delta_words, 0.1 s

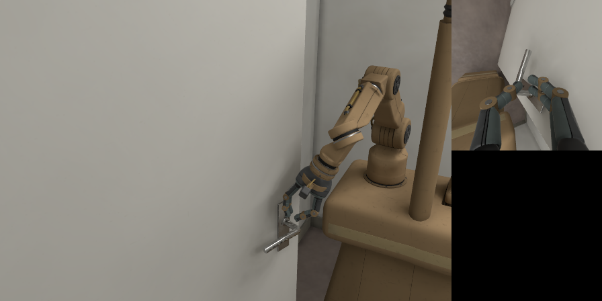R 130 632 902, -45 89 7, -80 -43 42, 7, tips 0 -13 122, 10 8 124, -10 8 124. Camera 1739, -2 46 89, 100 4 0

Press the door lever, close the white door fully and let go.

R left 6 down 13 near 1 tipaway 1 ccw 3 close 3t500503500i500500500m500500500
